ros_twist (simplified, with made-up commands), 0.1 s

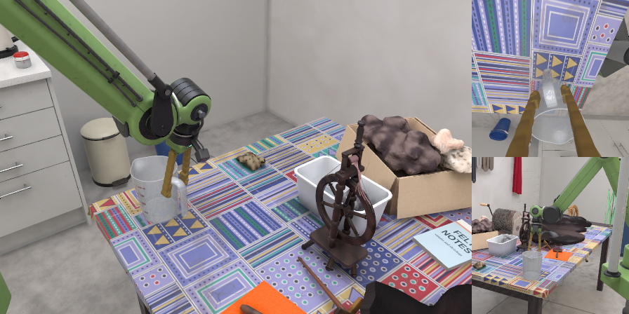R 381 504 900, -25 11 -96, -43 -90 0, 46. Camera 694 -264 1494, -17 83 -53, 98 18 -2

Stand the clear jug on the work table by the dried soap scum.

twist: {linear: {x: 0.029, y: -0.006, z: 0.114}, angular: {x: 0.00, y: 0.00, z: 0.00}}
gripper: {position: 0.046}
